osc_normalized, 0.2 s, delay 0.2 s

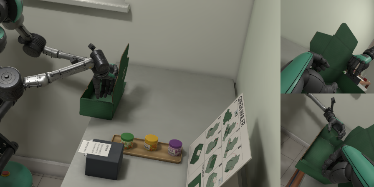R 571 -101 106, -1 0 -100, 4 100 0, 0, tips 15 40 125, 21 53 126, 4 53 125, -12 52 122, -28 53 109. L 567 105 87, -3 -99 -12, -93 7 -35, 45, tips 21 -20 124, 21 -80 125, 4 -80 125, -10 -83 121, -27 -83 109. Base. Camera 841 -1755 975, -6 89 -45, 99 12 11

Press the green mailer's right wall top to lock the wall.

[-0.017, -0.005, -0.060, 0.000, 0.000, 0.000, 1.00, 0.004, 0.029, -0.010, -0.001, -0.018, -0.007, 0.003, -0.017, -0.007, 0.000, 0.000, 0.000, 0.000, 0.000, 0.000, 0.000, 0.000, 0.000, 0.000, 0.000, 0.000, -0.06, 0.000, 0.000, 0.000, 0.000, 0.000, 0.000, 0.000, 0.000, 0.000, 0.000, 0.000, 0.000, 0.000, 0.000, 0.000, 0.000, 0.000, 0.000]
